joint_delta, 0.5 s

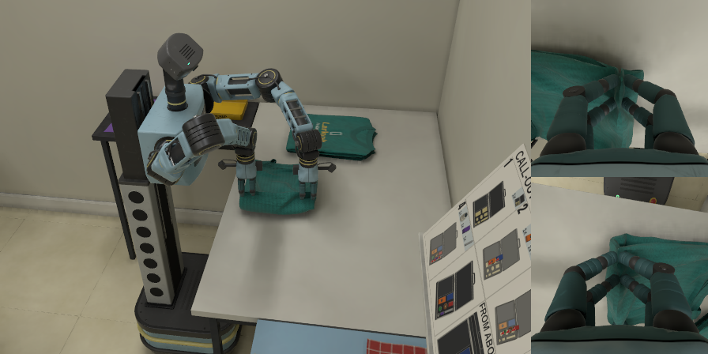R joints 145 27 -130 138 -58 53 165, 291 -94 91, 0 0 -100, -13 99 0, 0, tips 19 -9 129, 19 6 128, -19 8 129, -19 -7 129. L joints 105 -4 -110 65 -67 78 -18, 491 -68 73, 0 0 -100, 13 -99 0, 2, tips 18 11 129, 19 -8 128, -19 -9 129, -19 9 129. Torso joints 594. Base. Camera 587 -1518 1270, -13 78 -61, 99 14 -3

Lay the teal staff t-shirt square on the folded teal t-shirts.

R495495494501491491505514t500492502i500511503m500509502r500490502 L503499503498502505499498t500478488i500530479m500532478r500468478 B500500500
